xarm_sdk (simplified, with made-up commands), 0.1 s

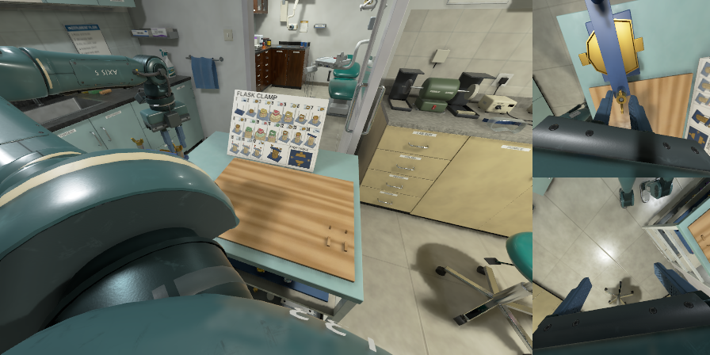R 384 -244 326, 0 0 -100, 0 100 0, 110. L 194 635 211, 0 0 -100, 99 16 0, 28. Base. Head 50 40. Camera 83 65 515, 49 59 -65, 77 -64 0
right.set_servo_cartesian([383.7, -243.7, 325.6, 180.0, 0.0, -180.0])
right.set_gripper_position(850)
left.set_servo_cartesian([193.8, 635.4, 210.8, -179.9, 0.2, 99.3])
left.set_gripper_position(214)
base.move(0.0, 0.0, 0.0)
head.move(50.4, 40.4)

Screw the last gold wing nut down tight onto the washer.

right.set_servo_cartesian([383.7, -243.8, 325.6, 180.0, 0.0, -180.0])
left.set_servo_cartesian([193.4, 635.7, 208.5, -180.0, 0.2, 99.2])
base.move(0.1, -0.1, 0.0)
